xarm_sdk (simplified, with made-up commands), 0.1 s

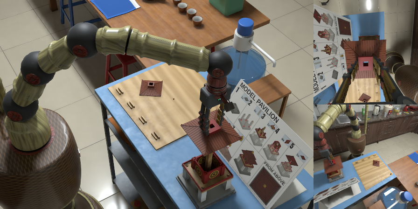R 612 -402 313, 0 0 -100, -100 -6 0, 47. Camera 22 -1242 1507, 28 62 -73, 91 -42 -1
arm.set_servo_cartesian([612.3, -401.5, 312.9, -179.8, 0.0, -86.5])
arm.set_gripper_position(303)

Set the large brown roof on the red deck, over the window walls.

arm.set_servo_cartesian([596.2, -428.6, 306.8, -180.0, -0.2, -86.5])
arm.set_gripper_position(241)
